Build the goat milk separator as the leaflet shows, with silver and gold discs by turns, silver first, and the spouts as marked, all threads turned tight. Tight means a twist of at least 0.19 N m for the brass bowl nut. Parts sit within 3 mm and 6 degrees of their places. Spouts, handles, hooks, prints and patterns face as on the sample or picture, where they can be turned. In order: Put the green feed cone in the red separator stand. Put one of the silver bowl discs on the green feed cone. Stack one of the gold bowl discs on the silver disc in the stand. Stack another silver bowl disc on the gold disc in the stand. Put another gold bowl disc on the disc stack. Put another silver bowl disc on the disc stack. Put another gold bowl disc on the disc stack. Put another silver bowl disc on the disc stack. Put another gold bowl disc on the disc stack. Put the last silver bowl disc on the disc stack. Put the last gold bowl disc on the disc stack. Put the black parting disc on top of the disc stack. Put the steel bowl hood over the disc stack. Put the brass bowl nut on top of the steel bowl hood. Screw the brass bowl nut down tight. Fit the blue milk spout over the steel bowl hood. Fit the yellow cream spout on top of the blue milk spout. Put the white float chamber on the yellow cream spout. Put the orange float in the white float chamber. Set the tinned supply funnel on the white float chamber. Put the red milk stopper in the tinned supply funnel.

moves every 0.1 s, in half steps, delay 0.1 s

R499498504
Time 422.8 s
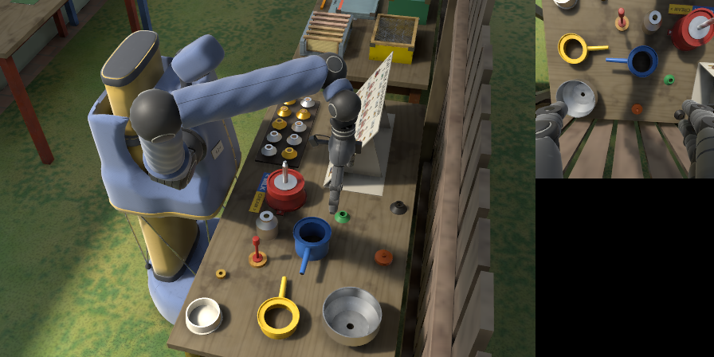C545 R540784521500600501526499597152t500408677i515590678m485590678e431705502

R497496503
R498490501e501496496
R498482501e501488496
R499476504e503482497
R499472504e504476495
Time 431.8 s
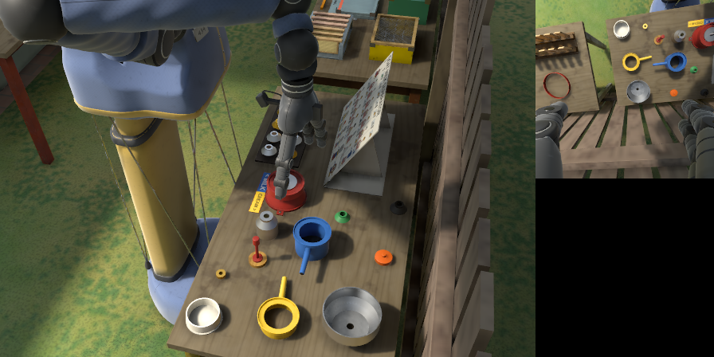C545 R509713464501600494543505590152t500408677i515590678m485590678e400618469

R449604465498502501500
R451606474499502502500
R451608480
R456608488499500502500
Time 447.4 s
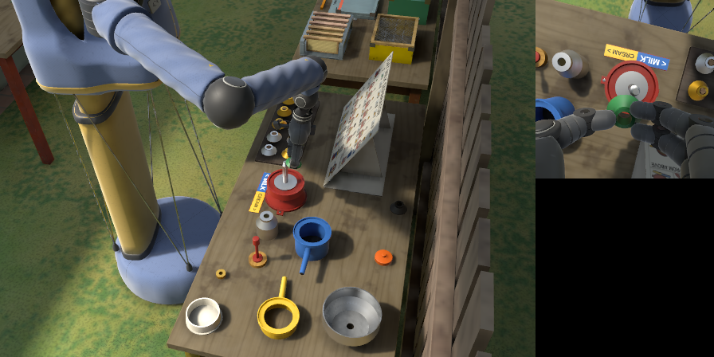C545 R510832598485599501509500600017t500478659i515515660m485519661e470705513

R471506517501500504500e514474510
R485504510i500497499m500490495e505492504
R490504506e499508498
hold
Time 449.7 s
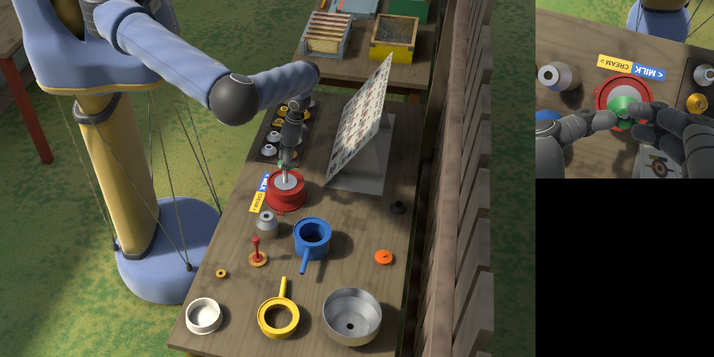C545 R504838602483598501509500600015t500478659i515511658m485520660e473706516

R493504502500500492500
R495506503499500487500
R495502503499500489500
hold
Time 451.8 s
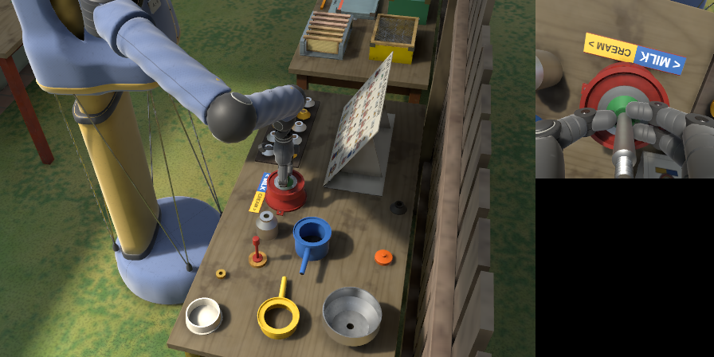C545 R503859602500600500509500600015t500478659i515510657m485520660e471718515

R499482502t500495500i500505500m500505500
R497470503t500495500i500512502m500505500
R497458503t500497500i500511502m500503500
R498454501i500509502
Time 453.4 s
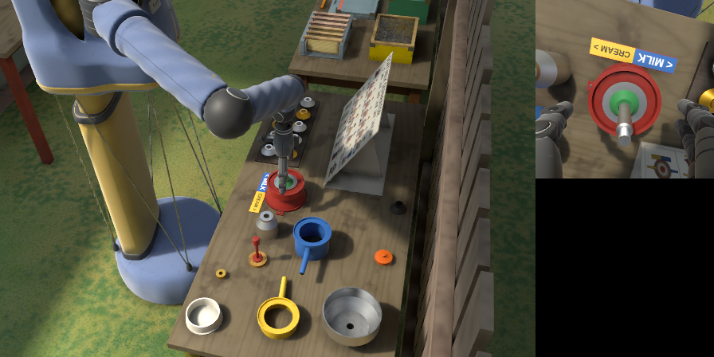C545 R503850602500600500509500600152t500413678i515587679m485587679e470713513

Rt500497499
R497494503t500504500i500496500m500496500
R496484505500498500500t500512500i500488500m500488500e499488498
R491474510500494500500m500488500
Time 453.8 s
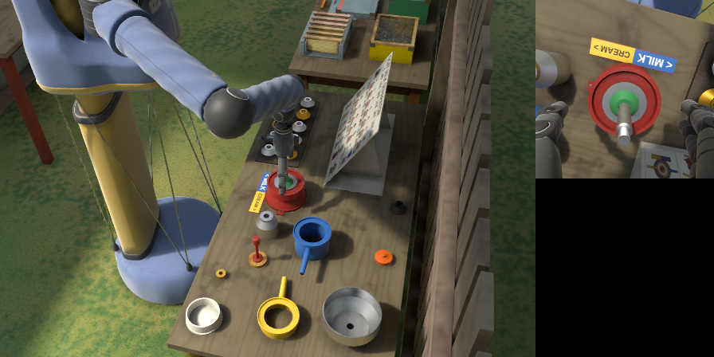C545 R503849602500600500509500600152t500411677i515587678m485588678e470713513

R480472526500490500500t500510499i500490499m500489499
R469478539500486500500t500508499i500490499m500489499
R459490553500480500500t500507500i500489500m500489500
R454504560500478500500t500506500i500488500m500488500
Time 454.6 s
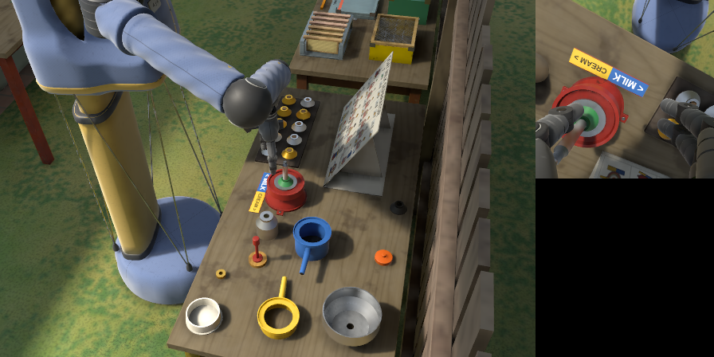C545 R489849623500600500482500598100t500433677i515556678m485556678e483716526

R477520575500476500500t500509500i500495500m500495500
R487520577500478500500t500509500m500498500e549524570
R497518578500478500500t500501500i500499500m500499500
R502520577500478500500t500501500i500496500m500496500
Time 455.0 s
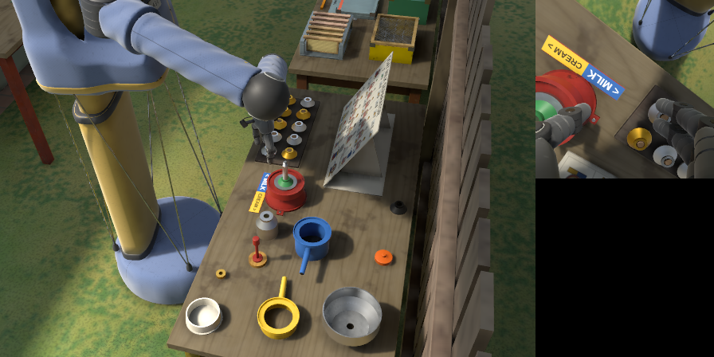C545 R486853638500600500466500594087t500443677i515552678m485552678e494721542

R506524576500478500500t500501500i500499500m500499500
R507528572500478500500t500505500
R508532560500480500500
R503534549500482500500t500501500i500499500m500499500e517528544
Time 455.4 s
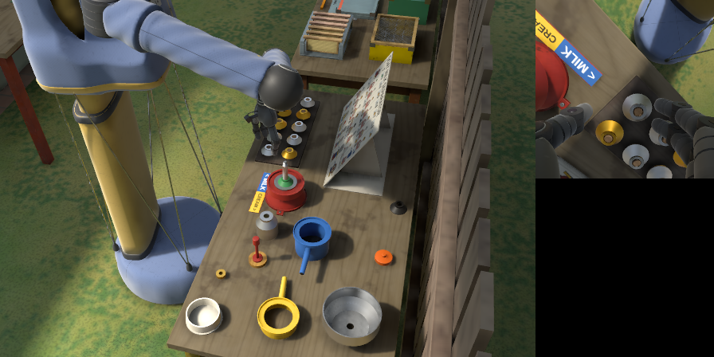C545 R488860653500600499452500588083t500445677i515551678m485550678e502728557

R502528530501488498500t500505500i500495500m500496500e509518527
R502518517501492498500t500502500i500501500m500501500
R498508508
Ri500503500
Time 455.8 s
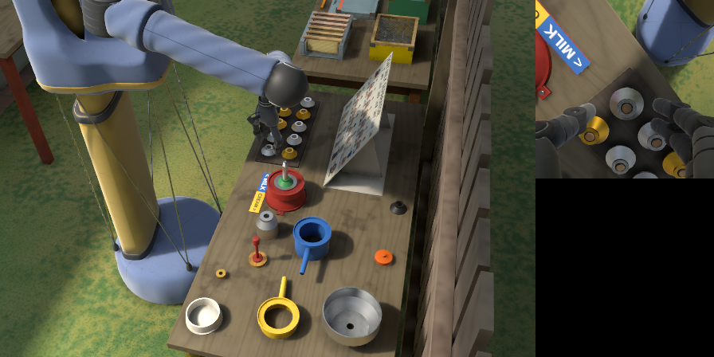C545 R489864657500600500446500584080t500448677i515550678m485550678e504730562

hold
hold
R499512502t500505500i500495500m500495500
R498524501
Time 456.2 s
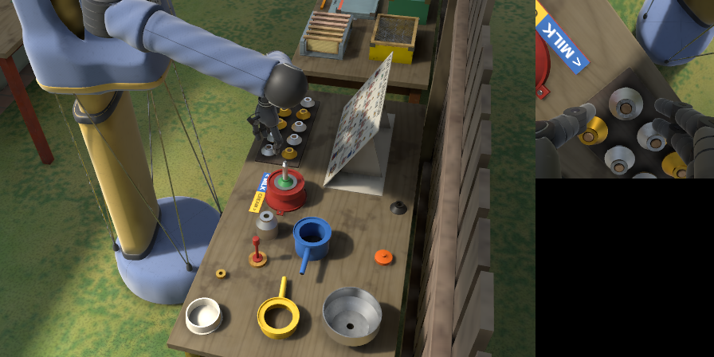C545 R489864657500600500446500584081t500448677i515551678m485551678e504730562

R498532501t500505500i500495500m500495500
R498530501t500505500i500495500m500495500
R498526501t500505500i500495500m500495500
R498518501t500505500i500495500m500495500
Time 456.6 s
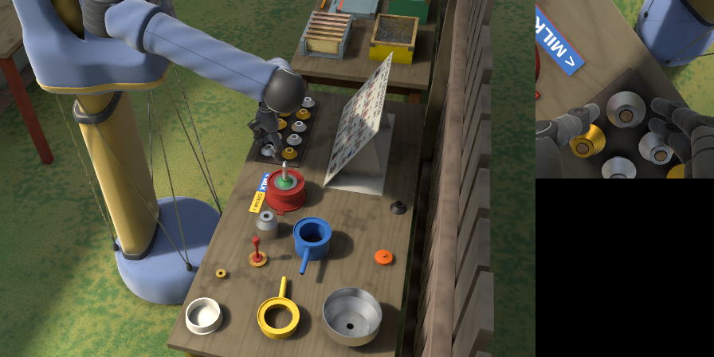C545 R489872657500600500446500584067t500455677i515544678m485544678e502736563

Rt500505500i500495500m500495500
Rt500505500i500495500m500495500
Rt500506500i500495500m500495500
Rt500506500i500495500m500495500
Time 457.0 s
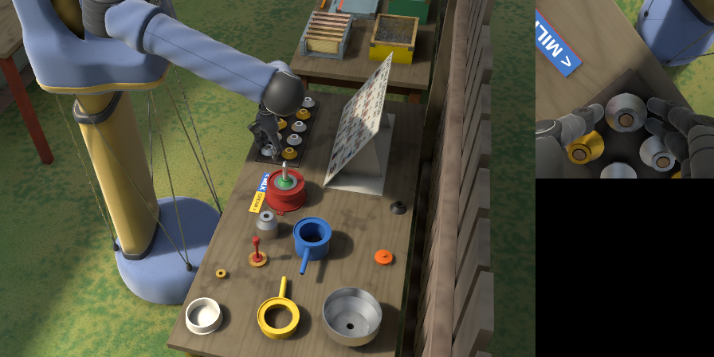C545 R489873657500600500446500584057t500460677i515539678m485539678e502737562

Rt500501500i500495500m500499500
Rt500504499i500498500m500498500
Rt500509498i500494499m500493499
R499488504t500516496i500490498m500489498
R499472502t500516495i500489497m500488497
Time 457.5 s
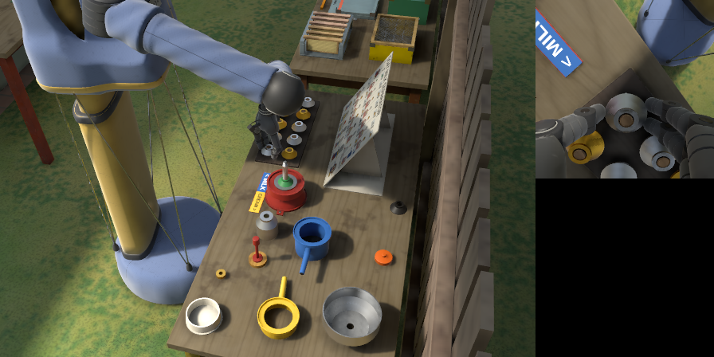C545 R489872657500600500446500584052t500463677i515537678m485538678e502737562

R500448500499500502500t500516496i500488497m500487497e507460491
R501428498499500504500i500487497e509444490
R502410492496500505500e508436486
R504402485496500505500e504428478
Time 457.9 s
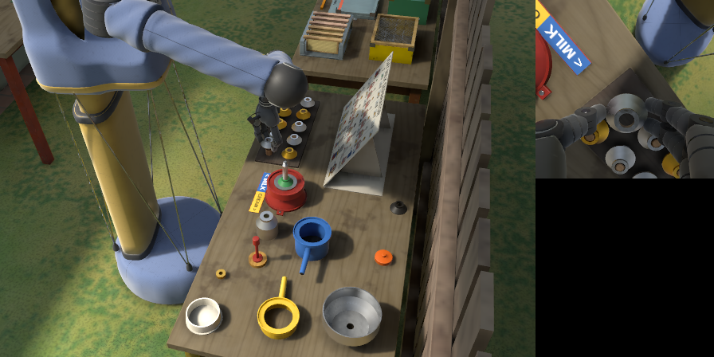C545 R489859656498600499446500584051t500463676i515537678m485538678e504726561

R508398471496500505500e496420468
R511402459496500507500e489418458
R514414442494500507500
R520426429494500507500
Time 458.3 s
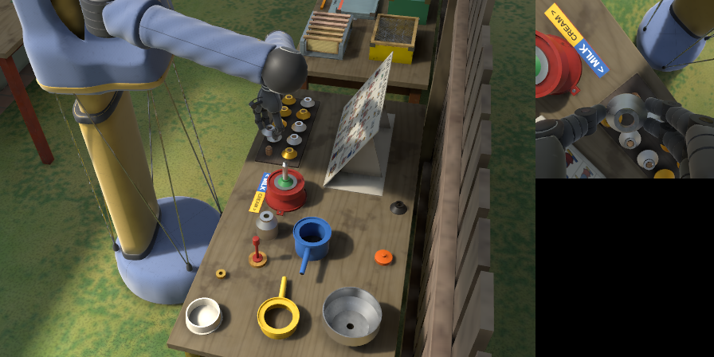C545 R491841649495600498446500584051t500463676i515537678m485538678e503714555

R523442417496500507500
R525458409496500507500
R526472404494500507500e450466424
R529480400495500505500e447468427
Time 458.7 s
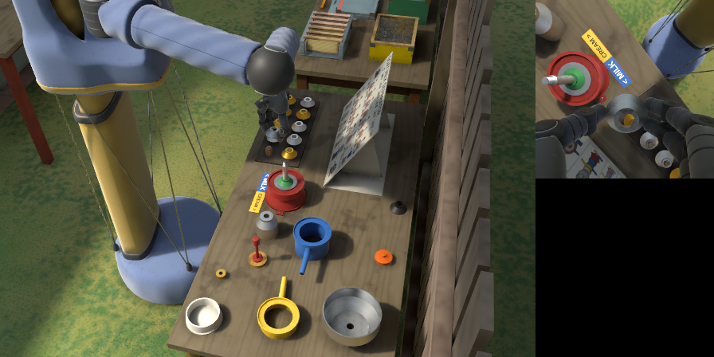C545 R496830628490599495446499584051t500463676i515537678m485538678e492701537

R527490400495500505500e446480431
R527500402495500505500e449492438
R521516415495500505500e461500454
R518532434496500505500
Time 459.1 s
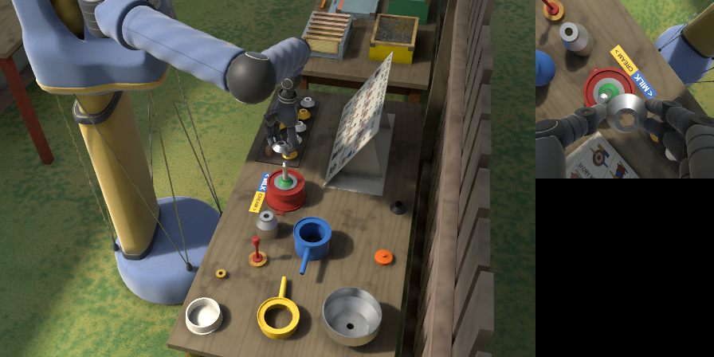C545 R502831608487599492446499584051t500463676i515537678m485538678e482698524

R511540461
R503542480498500501500
R500532494
R500518500
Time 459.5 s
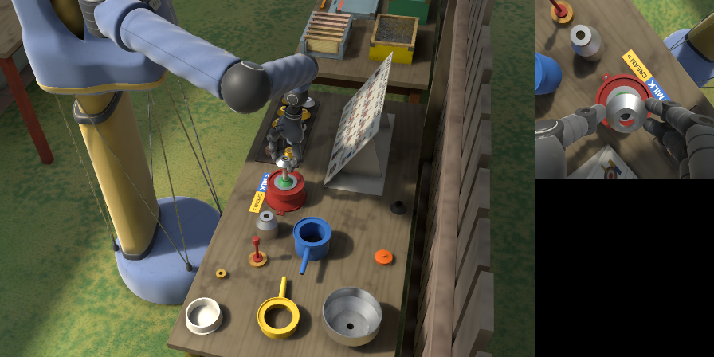C545 R504839601484598491446499584051t500463676i515537678m485538678e480702523

R499506502
hold
R497498503
hold
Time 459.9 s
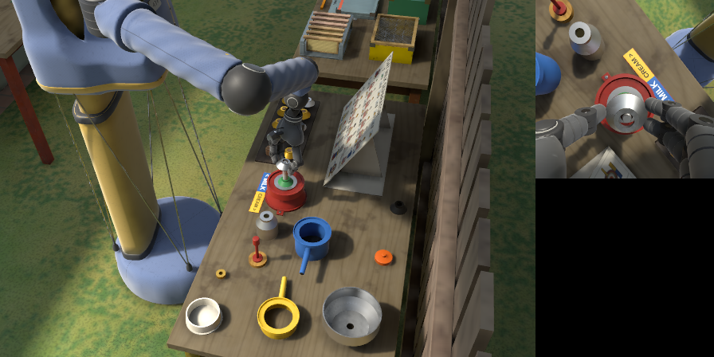C545 R504840601485598491446499584051t500463676i515537678m485538678e480703523

hold
R499506504
R501514504
R499514504
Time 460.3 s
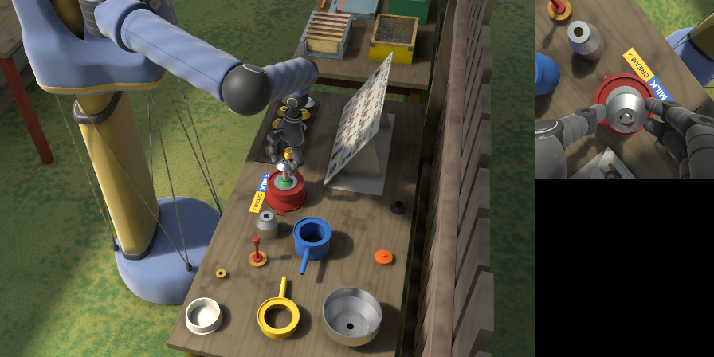C545 R504842602485598491446499584051t500463676i515537678m485538678e481705523

R498508501
R494504500
R492502498
R494502500
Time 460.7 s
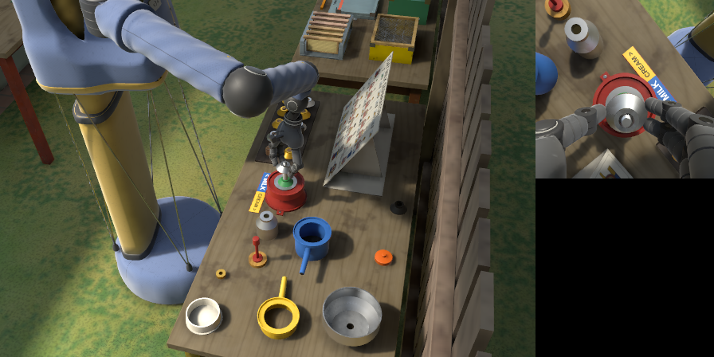C545 R503844601485598491446500584051t500463676i515537678m485537678e481706523

R496504501501500498500
R497510503502500494500
R497514503505500489500e481508480
R499524502508500486500
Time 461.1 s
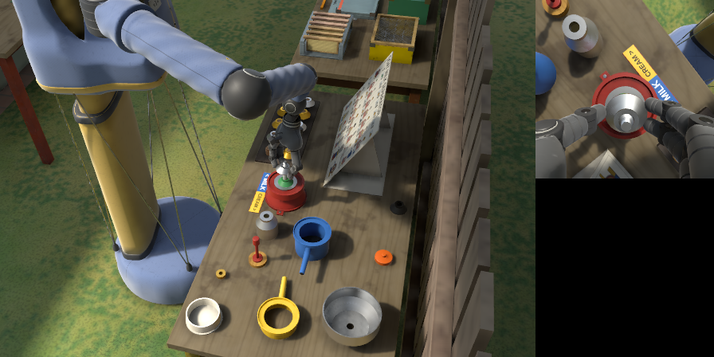C545 R503846602487599492446500584051t500463676i515536678m485537678e480707523

R500534500511500484500
R498540501510500486500
R498540501508500488500
R497532503505500491500
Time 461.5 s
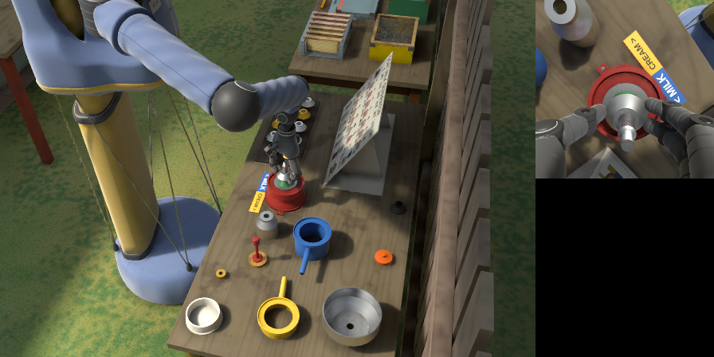C545 R504855602498600499446500584051t500463676i515536678m485537678e473713516

R497520503
R499508502
hold
hold
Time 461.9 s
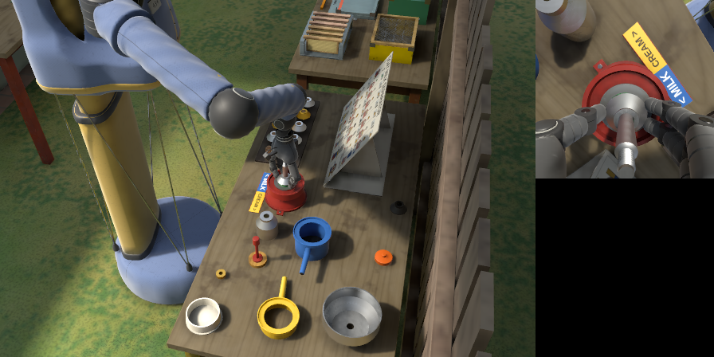C545 R504858602500600500446500584051t500463676i515536678m485537678e472715516

Rt500508498i500494499m500494499
R498498501500500500500t500500501i500499500m500499500
Rt500498500i500502500m500501500
R499494504t500498500i500503500m500503500
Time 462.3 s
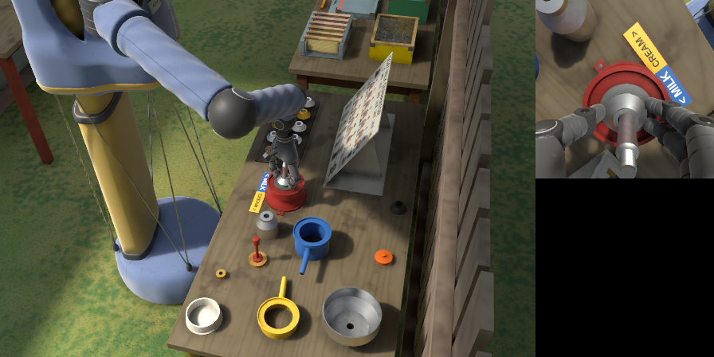C545 R504858602500600500446500584054t500461677i515537678m485538678e472715515

R500482506t500497499i500504500m500504500
R503472511t500492500i500508500m500508500e504482501
R513470528t500487500i500512500m500512500e519480514
R526474549500498500500m500510500
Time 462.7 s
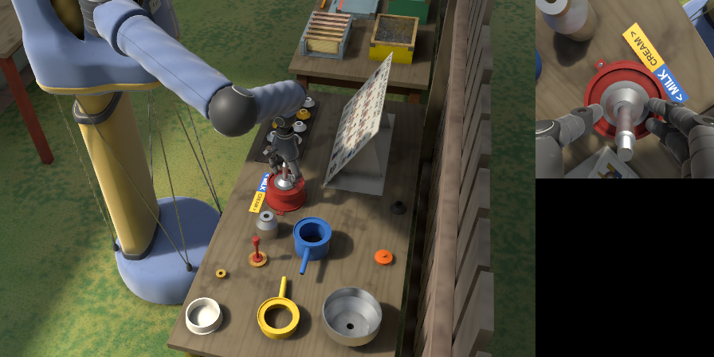C545 R505853604500600500446500584069t500454677i515544678m485545678e474712517

R537486570m500506500
R541498584500498500500
R535508592500498500500e563516573
R524514596500498500500e561520579
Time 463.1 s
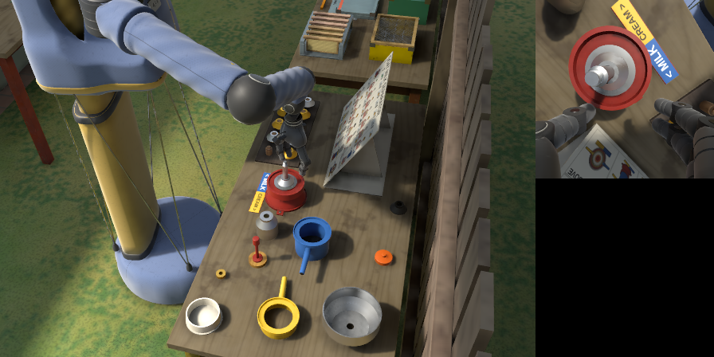C545 R513853620500600500445500584081t500447677i515551678m485551678e486714530

R506514599e556524577
R488516598501496498500e548528575
R476518595
R471522590
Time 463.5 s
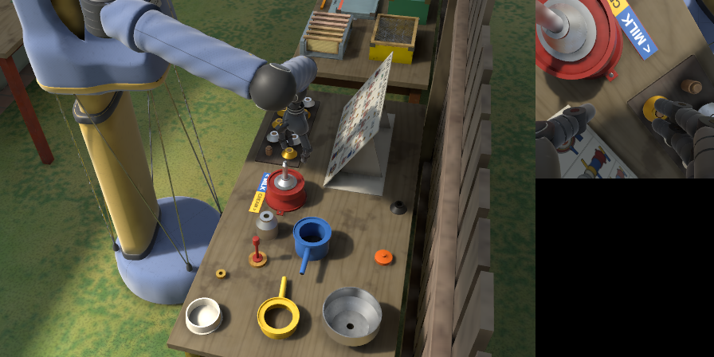C545 R513856637500600500443500582081t500447677i515551678m485551678e495717543

R474530572500498500500
R479532552
R486528529
R492518514
